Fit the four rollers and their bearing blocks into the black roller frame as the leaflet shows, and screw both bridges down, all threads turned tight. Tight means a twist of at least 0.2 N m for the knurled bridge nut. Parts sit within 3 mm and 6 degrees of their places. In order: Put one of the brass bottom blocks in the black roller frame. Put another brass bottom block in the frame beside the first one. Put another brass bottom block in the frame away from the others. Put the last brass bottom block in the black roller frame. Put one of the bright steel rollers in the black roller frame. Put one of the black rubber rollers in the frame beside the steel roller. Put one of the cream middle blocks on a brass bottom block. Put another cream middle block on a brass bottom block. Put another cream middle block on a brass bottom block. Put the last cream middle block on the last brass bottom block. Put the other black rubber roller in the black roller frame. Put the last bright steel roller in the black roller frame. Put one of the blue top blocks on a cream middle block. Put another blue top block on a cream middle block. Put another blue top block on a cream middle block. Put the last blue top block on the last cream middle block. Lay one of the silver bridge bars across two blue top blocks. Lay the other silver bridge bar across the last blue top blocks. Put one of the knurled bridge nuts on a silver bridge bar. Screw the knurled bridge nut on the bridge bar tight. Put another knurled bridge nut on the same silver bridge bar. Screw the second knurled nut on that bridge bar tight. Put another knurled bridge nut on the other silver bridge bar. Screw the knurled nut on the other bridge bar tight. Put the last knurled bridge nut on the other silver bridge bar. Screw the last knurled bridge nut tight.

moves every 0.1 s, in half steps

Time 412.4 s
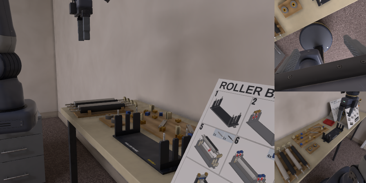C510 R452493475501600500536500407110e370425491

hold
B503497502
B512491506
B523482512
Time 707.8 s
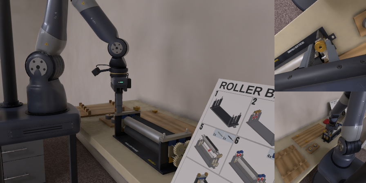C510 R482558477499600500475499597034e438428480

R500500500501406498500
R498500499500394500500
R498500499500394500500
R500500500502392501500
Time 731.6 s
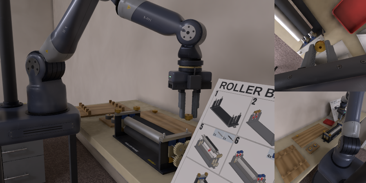C510 R537548421500600500599500515025e470450454

R498506499
R496508499499500502500
R496510501
R498510501
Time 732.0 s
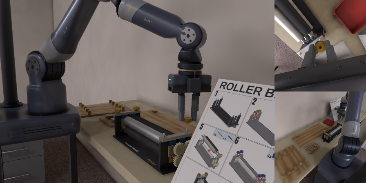C510 R536551421499600500599501515025e470451453

R499510502
R500508500
R498508499
R498510499
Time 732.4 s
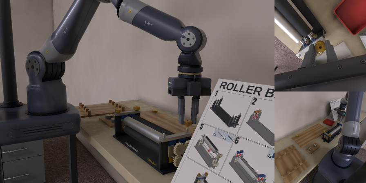C510 R536553421500600500599500515025e471452453

R499510502
R499510502
R498508501
R498510499
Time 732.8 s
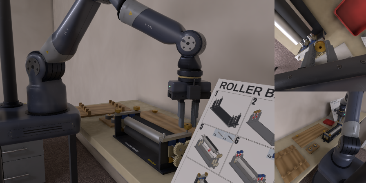C510 R536555421500600500599501515025e472452453

R498510499
R498508499
R498506501
hold
hold
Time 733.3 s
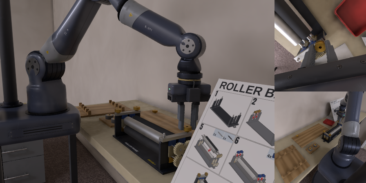C510 R536557421500600500599500515025e472453452

R500504500500514500500
R500506500500536500500
R500506500498566499500
R500506500498594499500
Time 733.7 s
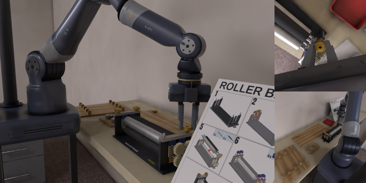C510 R536557421500600500599500488025e473453452

R498506499500606500500
R498506499500610500500
R498506501498608499500
R498504501498608499500
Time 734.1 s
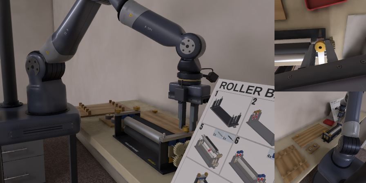C510 R536557421500600500560500420025e472453452

R498504501500608500500
R498504501500610500500
R498504501500610500500
R498504501500608500500
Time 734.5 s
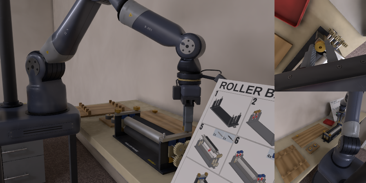C510 R536557421500600500483500401025e472453452

R498504501500608500500
R498504501500608500500
R498504501499610502500
R498504501499610502500
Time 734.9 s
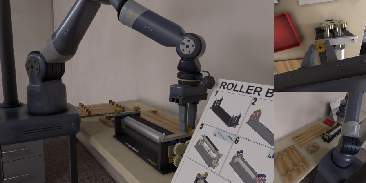C510 R536557421500600500416500445025e473453452

R499504502498606499500
R499504502498608499500
R499504502500608500500
R499504502500610500500
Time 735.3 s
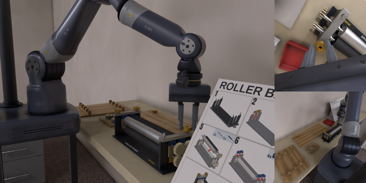C510 R536557421500600500403500523025e473453452

R499504502498608499500
R499504502498606499500
R499504502500608500500
R499504502500610500500
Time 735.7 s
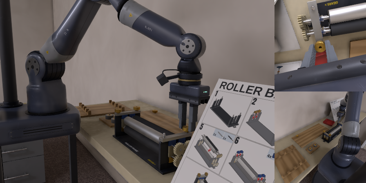C510 R536557421500600500450500587025e473453452

R499504502498608499500
R499504502498602499500
R499504502500564500500
hold
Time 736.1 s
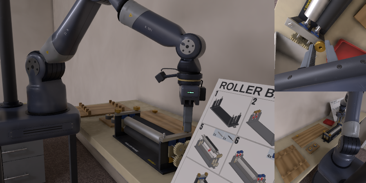C510 R536557421500600500515500599025e473453452

hold
hold
R500498500
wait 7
R500502500500486500510
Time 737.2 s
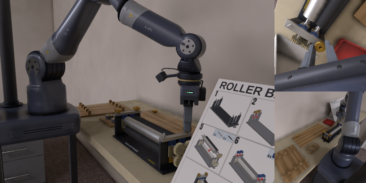C510 R536557421500600500515500599026e473453452

R499502502500464500509
R499502502500434500500
R498500501500406500500
R498500501500394500500
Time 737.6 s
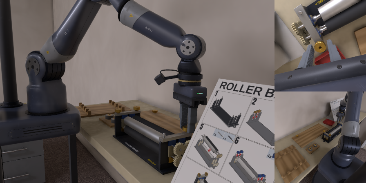C510 R536558421500600499460500592034e473453452

R498500501502390501500
R498498499502390501500
R498498499502392501500
R500498500502392501500
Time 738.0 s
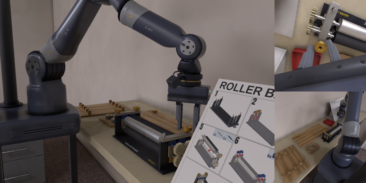C510 R536558421499600500405499533034e473453452

R499500502500394500500
R498500501501392498500
R498498501502390501500
R498498499502390501500
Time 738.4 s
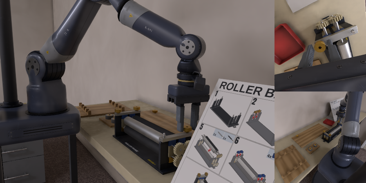C510 R536558421500600500408500461034e473453452

R500500500502392501500
R500500500500392500500
R499498502500392500500
R498498501502390501500
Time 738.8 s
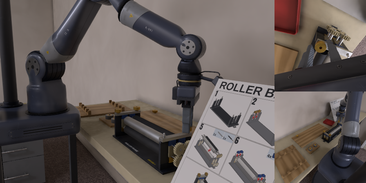C510 R536558421500600500475500403034e473453452

R498498501502390501500
R498500499500392500500
R500498500500394500500
R499498502502392501500
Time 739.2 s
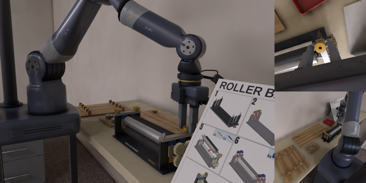C510 R536557421499600500554500416034e473453452

R498500501502392501500
R498500499501392498500
R498498499501392498500
R498498501500390500500
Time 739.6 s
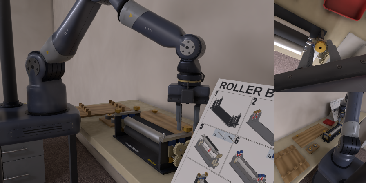C510 R536558421500600500599500483034e473453452

R499498502500398500500
R499498502500438500500
R500498500500478500500
hold
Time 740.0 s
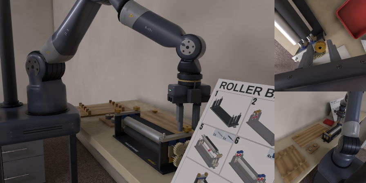C510 R536558421500600500598500522034e473453452

R498500499
hold
hold
R499500502500516500482
R499500502500536500500
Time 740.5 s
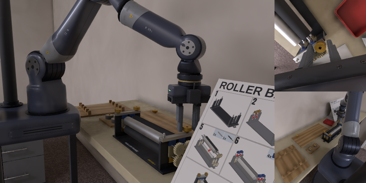C510 R536558421500600500599500513029e473453452

R498500501500568500500
R500498500498594499500
R500498500498606499500
R498498499498608499500
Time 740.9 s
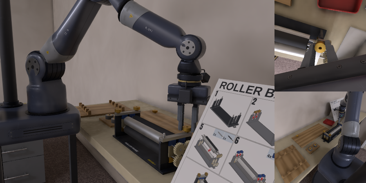C510 R536558421500600500584500445026e473454452

R498498501500610500500
R498498501500608500500
R498498501498610499500
R498498501498610499500
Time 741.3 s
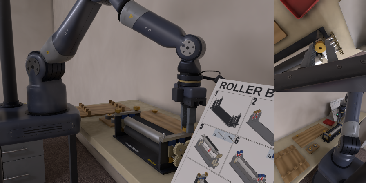C510 R536558421500600500517500401026e473454452

R498498501498608499500
R498498501498610499500
R498498501498610499500
R498498501500610500500
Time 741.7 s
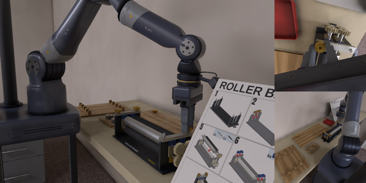C510 R536558421500600500439500421026e473453452

R498498501500608500500
R499498502500608500500
R499498502498610499500
R499498502498608501500
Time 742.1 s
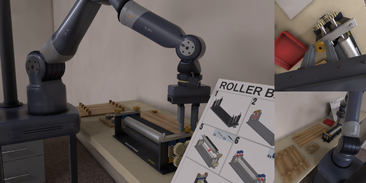C510 R536558421500600500400500491026e473453452

R499498502500610500500
R499498502500610500500
R499498502498608499500
R499498502498608499500
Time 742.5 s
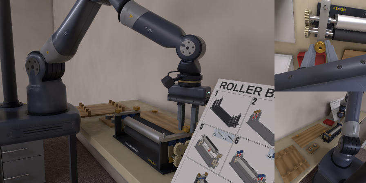C510 R536558421500600500426500568026e473454452

R499498502498608499500
R499498502498608499500
R499498502498608499500
R499498502498602499500
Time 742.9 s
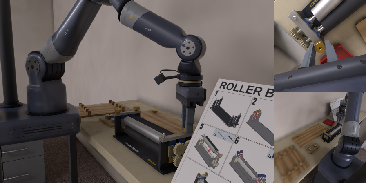C510 R536558421499600500499500600026e473454452

R499498502499564498500
hold
R499498502500502500500
hold
hold
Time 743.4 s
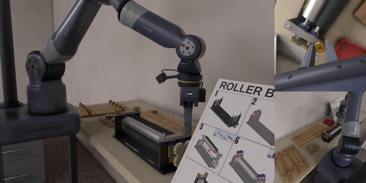C510 R536558421500600500518500598026e473454452

R499498502500484500510
R499498502500464500508
R499498502500432500500
R498498499502404501500
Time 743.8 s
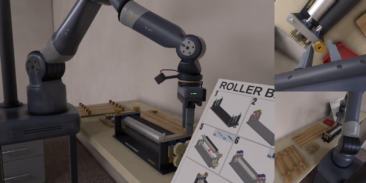C510 R536558421500600499490500599036e473453452

R498498499502392501500
R498500499500392500500
R498500501500392500500
R498498501502392501500
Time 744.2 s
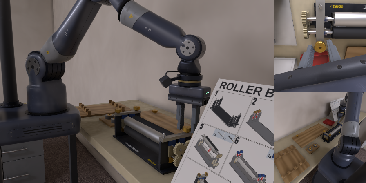C510 R536558421500600499420500560034e473453452

R500498500502390501500
R500498500502392501500
R498500501502392501500
R498500501501392498500
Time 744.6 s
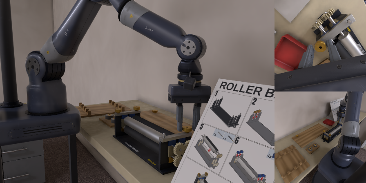C510 R536558421499600500402499482034e473454452

R498498499501390498500
R500498500502392501500
R500498500502392501500
R498500501500392500500
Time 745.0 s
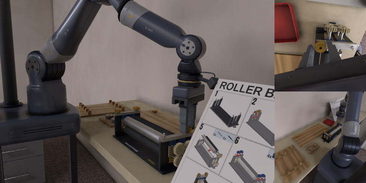C510 R536558421500600500447500415034e473454452

R498498501500390500500
R499498502500390500500
R500498500500392500500
R498500499500392500500
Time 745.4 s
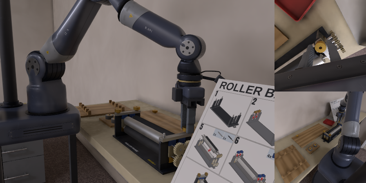C510 R536558421500600500526500404034e473453452

R498500499502390501500
R498498501502392501500
R499498502500392500500
R499498502500390500500
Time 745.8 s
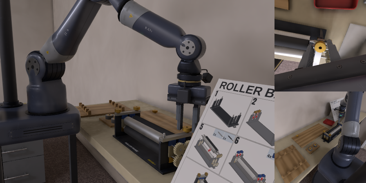C510 R536558421500600500584500446034e473454452

R498500499500392500500
R498500499500398500500
R498498501500440500500
R499498502500480500500
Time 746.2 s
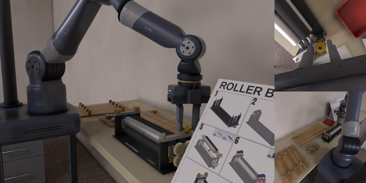C510 R536558421500600499598501521034e473453452

hold
hold
R498500499500516500482
R498500499500536500500
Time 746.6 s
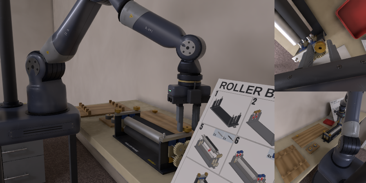C510 R536558421500600499598501518034e473454452

R498500499500568500500
R499498502500594500500
R499498502498606499500
R499498502498610499500
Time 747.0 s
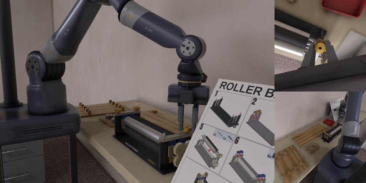C510 R536558421499600500589500455026e473454452

R499498502498608499500
R499498502498608499500
R499498502498608499500
R499498502499610498500
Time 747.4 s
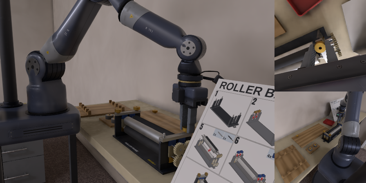C510 R536558421499600500528500404026e473454452

R498498501499608498500
R498498501498608499500
R498498501500608500500
R499498502500608500500
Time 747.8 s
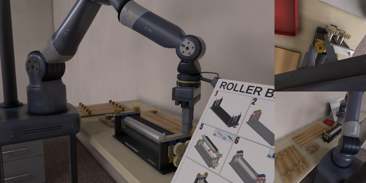C510 R536558421500600500448500414026e473454452

R499498502498610499500
R499498502498610499500
R499498502500608500500
R499498502500608500500
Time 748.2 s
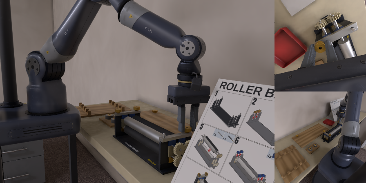C510 R536558421500600500404500471026e473454452

R499498502500608500500
R499498502498608499500
R499498502498608499500
R499498502500608500500
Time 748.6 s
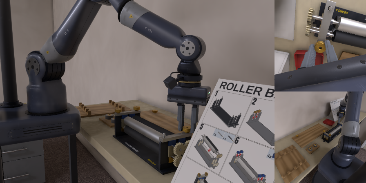C510 R536558421500600500419500559026e473454452

R499498502500608500500
R499498502498610499500
R499498502498610499500
R499498502498602499500
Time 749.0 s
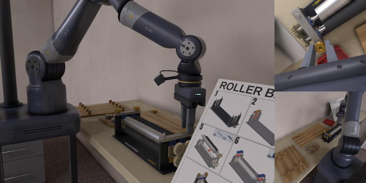C510 R536558421500600500479500598026e473454452

R499498502498562499500
R499498502500522500500
hold
hold
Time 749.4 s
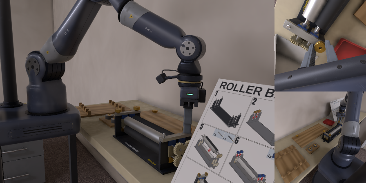C510 R536558421500600500517500598025e473454452

R499498502500482500510
R499498502500462500509
R498498501500432500500
R498498499500406500500
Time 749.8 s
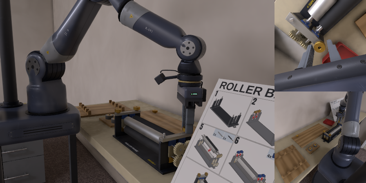C510 R536558421500600500497500600034e473454452

R498498499502394501500
R498498499502392501500
R498500499500392500500
R499500502500392500500
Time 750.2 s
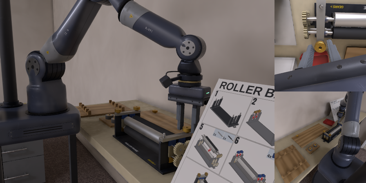C510 R536558421500600499420500560034e473454452

R499498502502392501500
R498498499502394501500
R498498499502390501500
R498500501502392501500
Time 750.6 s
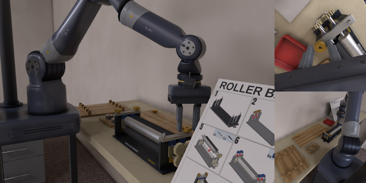C510 R536558421499600500402499482034e473454452

R498500501502390501500
R498498499500392500500
R500498500501392498500
R499498502502392501500
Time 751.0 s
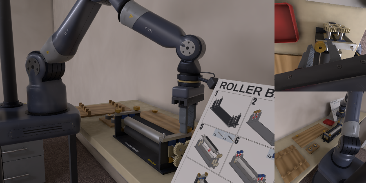C510 R536558421500600500447500415034e473454452

R498498501502392501500
R499500502500392500500
R500500500500392500500
R500498500502390501500
